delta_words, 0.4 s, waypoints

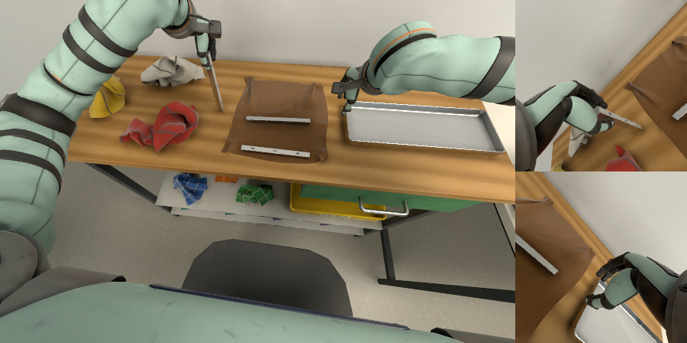R 199 368 359, 0 100 0, 9 0 100, 38, tips 13 14 105, 18 65 105, 4 65 105. L -118 303 427, 0 100 0, -12 0 -99, 20, tips 13 -24 104, 17 -56 105, 4 -58 105. Base. Head 8 55. Camera 1314, -2 90 43, 100 2 0

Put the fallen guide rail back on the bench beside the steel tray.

R left 37 down 19 away 6 ccw 1 close 2t500501500i500499500m500500500 L right 0 tipaway 0 close 6t501495499i500505499m500503500 B500500500 E501500
